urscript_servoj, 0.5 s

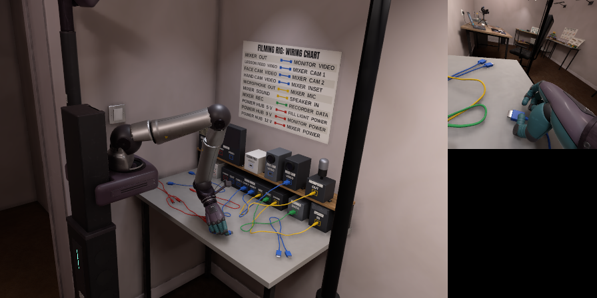R joints 39 74 21 112 71 -72 29, 351 -269 9, 24 -37 -90, -59 -79 17, 11, tips 17 27 104, 18 62 108, 6 44 74, -10 40 66, -21 39 60. Torso joints 787. Base. Camera -594 -1186 858, 66 67 -34, 72 -69 5
servoj([0.6826, 1.2938, 0.3594, 1.9627, 1.2365, -1.2640, 0.5119])
rq_move(227)
set_thumb([0.017, 0.027, 0.104])
set_index([0.018, 0.062, 0.108])
set_middle([0.006, 0.044, 0.074])
set_ring([-0.010, 0.040, 0.066])
set_little([-0.021, 0.039, 0.060])
set_torso([0.787])
set_base([0.000, 0.000, 0.0000])

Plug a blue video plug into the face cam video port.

servoj([0.7636, 1.2474, 0.3551, 2.0289, 1.0898, -1.1228, 0.5363])
rq_move(215)
set_thumb([0.016, 0.023, 0.106])
set_ring([-0.010, 0.040, 0.065])
set_base([0.000, 0.000, 0.0003])
